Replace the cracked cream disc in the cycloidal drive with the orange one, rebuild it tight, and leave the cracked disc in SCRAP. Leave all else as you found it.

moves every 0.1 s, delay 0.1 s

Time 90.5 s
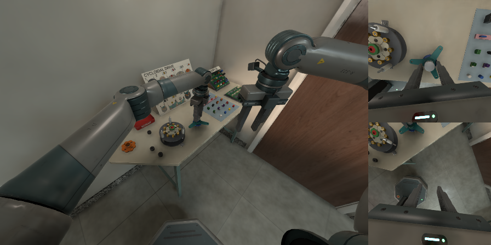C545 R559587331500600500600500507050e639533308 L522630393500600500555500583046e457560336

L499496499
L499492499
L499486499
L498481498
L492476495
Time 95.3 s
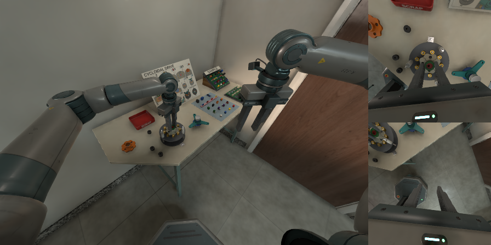C545 R560586331500600500600500507050e640533308 L484627371500600500555500583033e408562333

L500488499
L499491499
L495488498500502500500
L490483496500504500500
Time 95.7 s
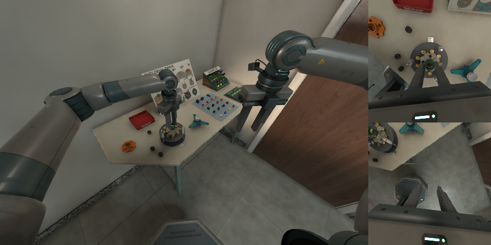C545 R560587331500600500600500507050e640534308 L484623371500600500555500583033e408560333

L478479492500505499500
L465480488500506500500
L451488485500506500500
L444497483500506500500
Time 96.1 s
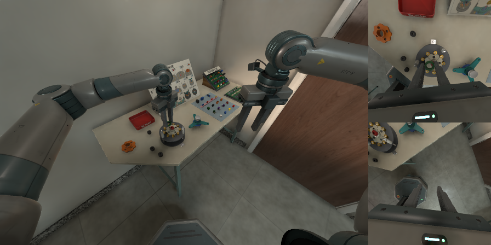C545 R560587331500600500600500507050e640534308 L477617369500600500560500580033e401557331

L442512482499506500500
L446524482499507500500e453512472
L455539485499507500500
L465547488500506500500
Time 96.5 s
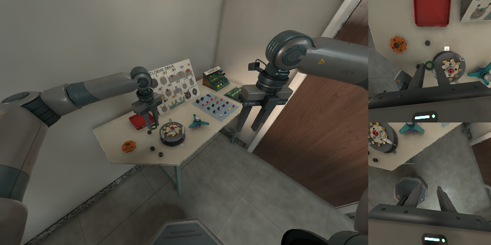C545 R560587331500600500600500507050e640534308 L458620363501600500566499575033e384559322

L478551492500505501500
L488547495500505501500
L495537498
L498528499
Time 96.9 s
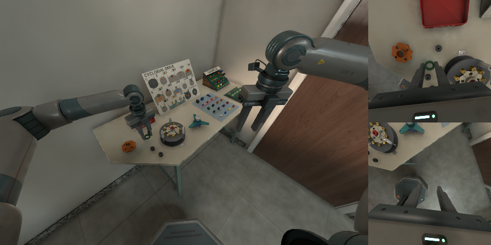C545 R560587331500600500600500507050e640534308 L449637360500600500571500570033e377567316

L499518499
L500510499
L500504499
hold
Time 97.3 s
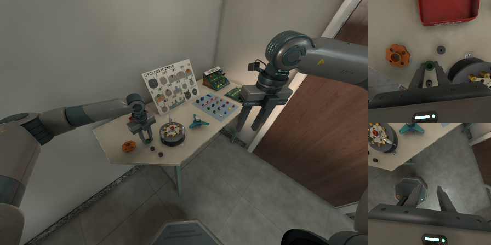C545 R560587331500600500600500507050e640534308 L448645360500600500572500569033e377572315

hold
L500501499500500500513
hold
hold
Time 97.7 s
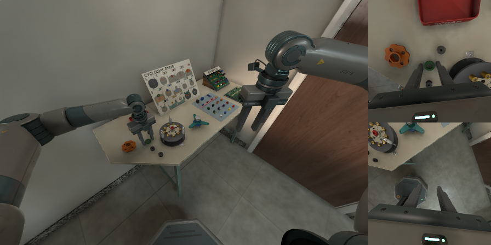C545 R560587331500600500600500507050e640534308 L448646360500600500572500569046e377572315

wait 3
L500496500
L500492500
L500486499
L500481499501500499495e498488501
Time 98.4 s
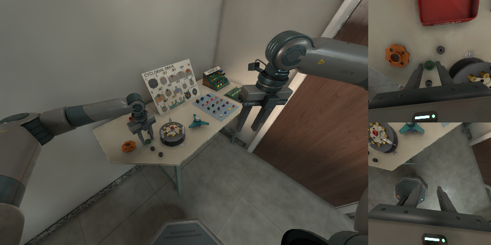C545 R560587331500600500600500507050e640534308 L448644360500600500572500569046e377572315

L501473499
L503466500
L509456502
L517450504
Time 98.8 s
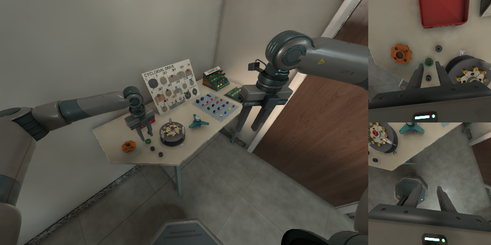C545 R560587331500600500600500507050e640534308 L449635361501600501572499569041e376567315

L528450507
L537456510
L545467513
L551478515e549484528
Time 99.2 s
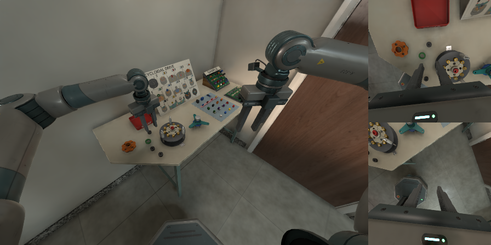C545 R560587331500600500600500507050e640534308 L457620363501600501572499569041e383559321

L554492515e552493526
L554505515e552502523
L543518512e543511517
L530529508
